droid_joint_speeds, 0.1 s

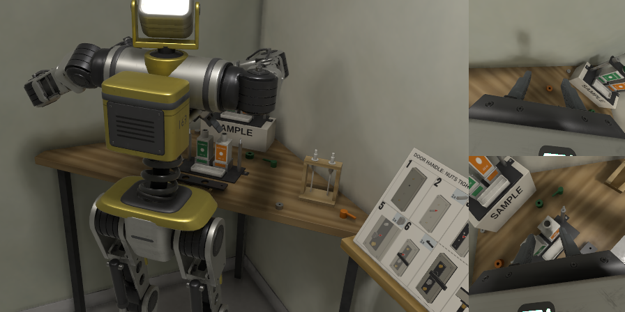R joints 86 -3 -107 94 59 -101 -42, 425 10 172, 49 -38 -79, -62 -79 0, 48. L joints 34 55 -32 133 28 -97 -105, 461 285 274, 69 20 -70, 41 -90 14, 60. Torso joints 476. Base. Camera -1036 -500 848, 85 26 -45, 31 -95 5

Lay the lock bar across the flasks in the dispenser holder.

[-0.14, 0.76, 0.11, 0.81, 0.13, 0.07, 0.38, 0.56, -0.11, -0.38, -0.08, -0.16, 0.04, -0.08, 0.46, 0.38, 0.000, 0.000, 0.000, 0.00]
